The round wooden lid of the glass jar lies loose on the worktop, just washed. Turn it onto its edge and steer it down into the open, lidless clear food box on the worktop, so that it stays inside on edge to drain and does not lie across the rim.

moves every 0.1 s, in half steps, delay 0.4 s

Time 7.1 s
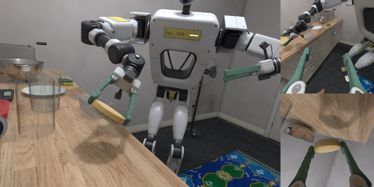C514 R484541365483541410584554509097e434484483 L595518443414539532544524587124e712488476

R479488540510482532500
R481488543510484532500
R481490543510484532500
R481492543513484530500
R481492541515482531500
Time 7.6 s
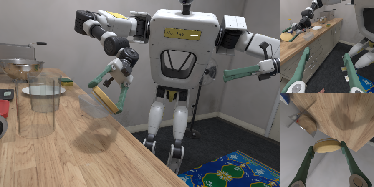C514 R479537377486542410560576526097e426473489 L595518443414539532544524587124e712488476

R481494543515482531500
R478498544515484529500
R480498544517484529500
R478498544517484529500
R481500543518482527500
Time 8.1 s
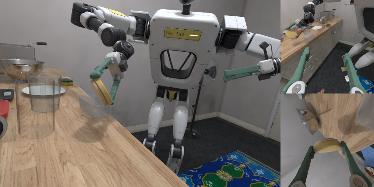C514 R473534388488548413529585543097e419464495 L595518443414539532544524587124e712488476

R480500544518482527500
R480502544520482528500
R480504544520482526500
R480506544520482526500
R480508544520482526500
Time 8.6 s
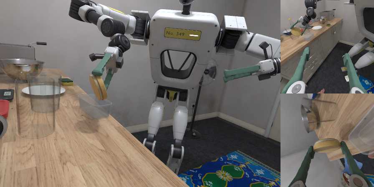C514 R468534400488557418501582557097e416458499 L595518443414539532544524587124e712488476

R482510545520482526500
R483512543521480524500
R485512535523480524500
R489510528523482523500e514472487
R493508519520484520500e516476486
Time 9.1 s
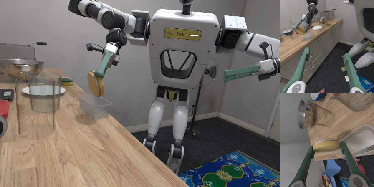C514 R462536414485568428467565569097e414451504 L595518443414539532544524587124e712488476

R495506511515488514500e512484487
R498502506508494508500
R499500502
hold
hold
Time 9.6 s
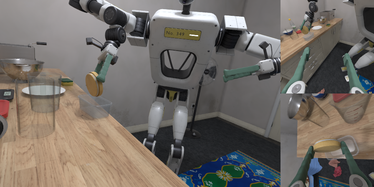C514 R459538422482577439445544571097e416446503 L595518443414539532544524587124e712488476

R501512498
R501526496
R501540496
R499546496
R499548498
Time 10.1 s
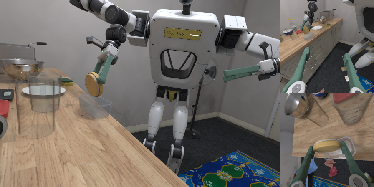C514 R459539422481579441441539571097e417446502 L595518443414539532544524587124e712488476

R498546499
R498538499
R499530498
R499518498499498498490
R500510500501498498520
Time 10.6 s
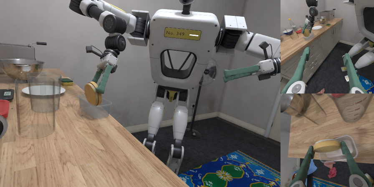C514 R459551421481579441441539571097e417454499 L595518443414539532544524587124e712488476

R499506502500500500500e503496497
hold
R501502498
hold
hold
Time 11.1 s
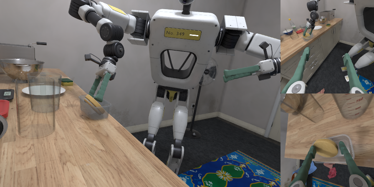C514 R459556421482579441441540570086e416457500 L595518443414539532544524587124e712488476

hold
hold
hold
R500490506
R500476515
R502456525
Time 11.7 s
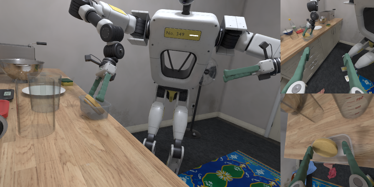C514 R459557421482579441441540571107e417456499 L595518443414539532544524587124e712488476

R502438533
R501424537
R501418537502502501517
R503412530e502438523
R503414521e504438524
